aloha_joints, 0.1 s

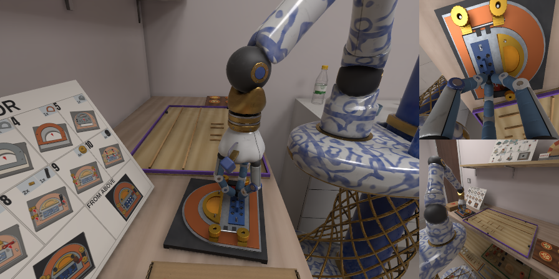R joints -58 34 -24 106 19 44 73, 410 285 49, 1 -1 -100, 66 -75 1, 9, tips 0 -12 146, 10 7 146, -11 6 146. Torso joints 550. Base. Camera 451 669 348, 5 -90 -42, -100 -6 1
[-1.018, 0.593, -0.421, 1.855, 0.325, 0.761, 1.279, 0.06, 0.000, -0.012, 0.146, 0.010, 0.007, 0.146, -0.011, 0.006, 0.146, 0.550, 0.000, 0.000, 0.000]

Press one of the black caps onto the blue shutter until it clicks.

[-1.017, 0.590, -0.421, 1.865, 0.329, 0.747, 1.278, 0.00, 0.000, -0.007, 0.144, 0.004, 0.004, 0.143, -0.005, 0.003, 0.143, 0.550, 0.000, 0.000, 0.000]
